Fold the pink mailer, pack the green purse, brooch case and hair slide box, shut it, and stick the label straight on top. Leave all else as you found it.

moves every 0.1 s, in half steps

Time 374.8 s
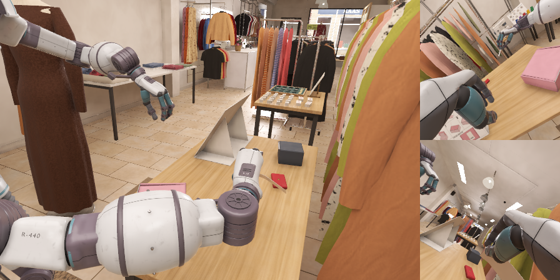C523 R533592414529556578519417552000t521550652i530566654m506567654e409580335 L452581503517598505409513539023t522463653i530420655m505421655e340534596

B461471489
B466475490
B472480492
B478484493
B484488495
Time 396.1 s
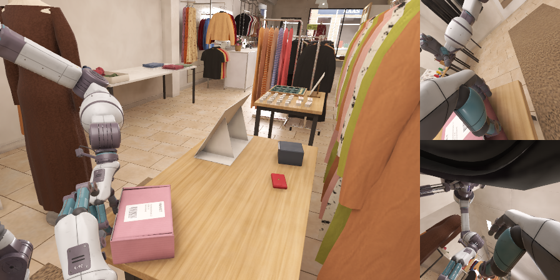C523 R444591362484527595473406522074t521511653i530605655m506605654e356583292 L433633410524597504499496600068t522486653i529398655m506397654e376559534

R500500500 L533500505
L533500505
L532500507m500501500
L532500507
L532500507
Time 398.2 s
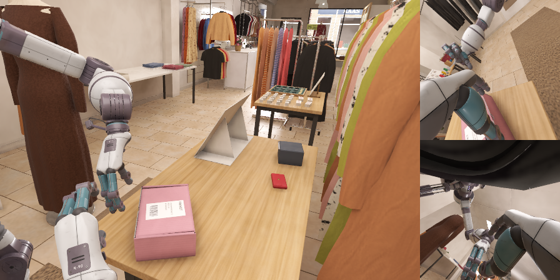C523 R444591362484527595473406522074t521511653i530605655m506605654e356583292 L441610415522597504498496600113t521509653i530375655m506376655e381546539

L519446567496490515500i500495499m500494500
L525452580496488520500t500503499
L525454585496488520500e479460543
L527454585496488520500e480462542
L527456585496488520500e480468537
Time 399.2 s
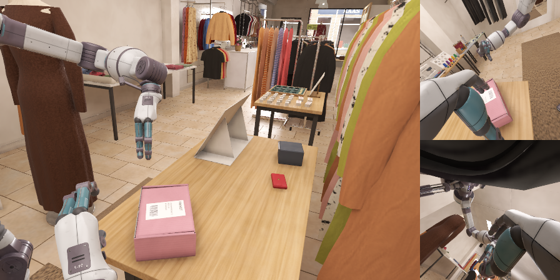C523 R444591362484527595473406522074t521511653i530605655m506605654e356583292 L450589449495600498481501598119t521514652i530370653m506370655e373532555

hold
hold
hold
hold
hold
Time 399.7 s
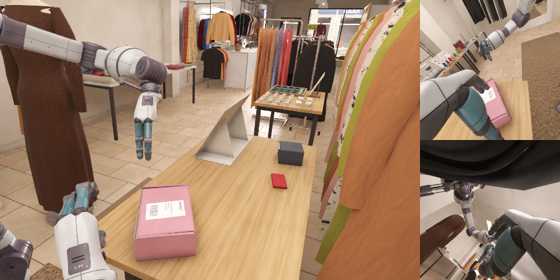C523 R444591362484527595473406522074t521511653i530605655m506605654e356583292 L450589449495600499481500598119t521514652i530370653m506370655e373532555

hold
hold
hold
hold
hold
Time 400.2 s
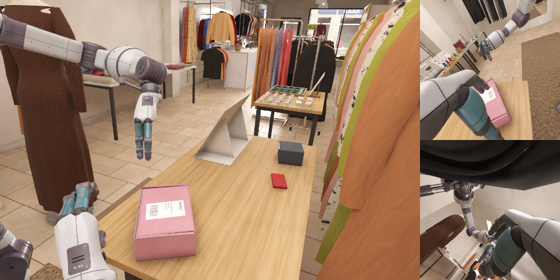C523 R444591362484527595473406522074t521511653i530605655m506605654e356583292 L450589449495600499481500598119t521514652i530370653m506370655e373532555

hold
hold
hold
hold
hold
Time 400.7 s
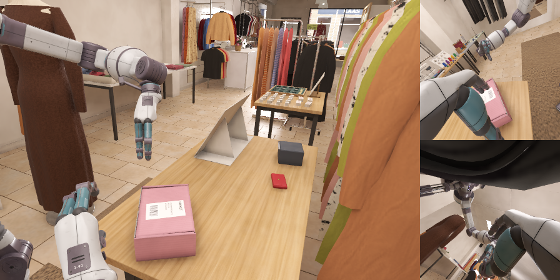C523 R444591362484527595473406522074t521511653i530605655m506605654e356583292 L450589449495600499481500598119t521514652i530370653m506370655e373532555

done
